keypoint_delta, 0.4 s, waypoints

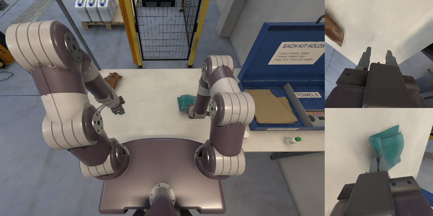R 187 797 406, 0 86 51, 0 -51 86, 7. L -238 649 338, -4 98 21, 49 21 -84, 45. Base. Head 0 62. Camera 1664, 0 88 47, 100 0 0

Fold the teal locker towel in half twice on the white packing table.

R502526459499497505499501498 L500500498499501503500499503 B500500500
